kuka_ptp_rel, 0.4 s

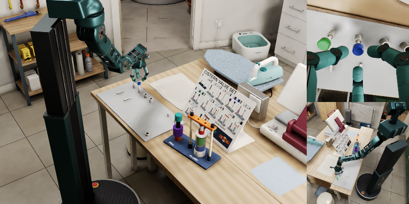R joints -74 30 57 29 -58 130, 179 508 113, 1 0 -100, 41 -91 0, 35, tips 0 -26 152, 23 13 153, -23 13 153. Torso joints 836. Base. Camera 620 -1556 1431, -14 80 -58, 99 16 -1

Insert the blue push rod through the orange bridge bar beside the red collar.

PTP_REL {A1 0.26, A2 0.97, A3 -3.32, A4 1.26, A5 1.63, A6 -1.58}
GRIP(34.3)
SET_index({index_x -1.1, index_y -1.0, index_z 0.0})
SET_middle({middle_x 1.2, middle_y -1.0, middle_z -0.2})
